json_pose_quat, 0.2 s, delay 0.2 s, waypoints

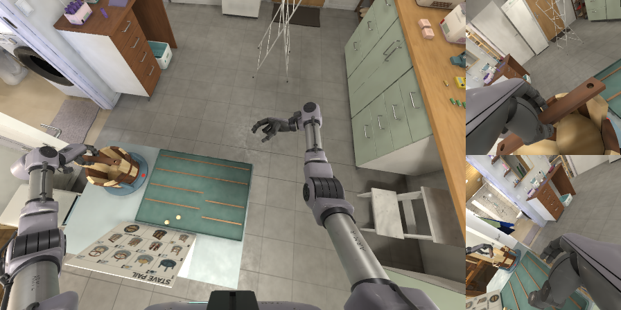R 576 -119 329, -55 78 -31, 82 43 -37, 64, tips 14 7 124, 24 86 125, 5 86 126, -11 40 66, -27 38 59. L 482 656 262, -1 1 -100, -99 12 1, 24, tips 15 -28 124, 22 -66 125, 5 -66 125, -12 -43 56, -28 -40 51. Base. Head 0 69. Camera 216 0 999, 36 0 -93, 0 -100 0
{"right": {"position": [0.576, -0.119, 0.329], "rotation": [0.564, -0.506, -0.631, -0.163], "gripper": 0.064, "thumb": [0.014, 0.007, 0.124], "index": [0.024, 0.086, 0.125], "middle": [0.005, 0.086, 0.126], "ring": [-0.011, 0.040, 0.066], "little": [-0.027, 0.038, 0.059]}, "left": {"position": [0.482, 0.656, 0.262], "rotation": [0.003, 0.662, -0.749, -0.007], "gripper": 0.024, "thumb": [0.015, -0.028, 0.124], "index": [0.022, -0.066, 0.125], "middle": [0.005, -0.066, 0.125], "ring": [-0.012, -0.043, 0.056], "little": [-0.028, -0.040, 0.051]}, "base": [0.000, 0.000, 0.000], "head": [0.001, 1.200]}

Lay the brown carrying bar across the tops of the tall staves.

{"right": {"rotation": [0.566, -0.505, -0.632, -0.159], "gripper": 0.065, "thumb": [0.015, 0.007, 0.124], "middle": [0.005, 0.087, 0.126], "ring": [-0.012, 0.041, 0.065]}, "left": {"position": [0.482, 0.656, 0.258], "gripper": 0.008, "thumb": [0.016, -0.042, 0.120], "index": [0.021, -0.057, 0.123], "middle": [0.005, -0.061, 0.123], "little": [-0.027, -0.039, 0.051]}, "base": [0.000, 0.000, 0.001]}
